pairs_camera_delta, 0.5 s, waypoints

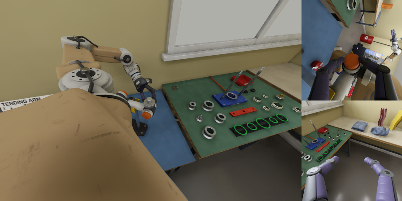R 615 232 77, 66 -6 75, 64 56 -52, 66, tips 0 -42 146, 0 41 147. L 8 11 533, 52 83 -18, 48 -46 -75, 33, tips 0 25 145, 0 -25 147. Base. Head 60 47. Camera 663, 0 -68 -73

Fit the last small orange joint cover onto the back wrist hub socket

R: position x=+0 y=+0 z=+0 rotation rx=+0.1 ry=+0.0 rz=+0.0 grip=+1 thumb thumb_x=+0 thumb_y=-1 thumb_z=+0 index index_x=+0 index_y=+0 index_z=+0 | L: position x=+2 y=-6 z=+5 rotation rx=+0.0 ry=-1.0 rz=-1.0 grip=-14 thumb thumb_x=+0 thumb_y=-16 thumb_z=-6 index index_x=+0 index_y=+21 index_z=-7 | base forward=+0 left=+0 turn_left=-0.1 | head pan=-0.1 tilt=+0.0
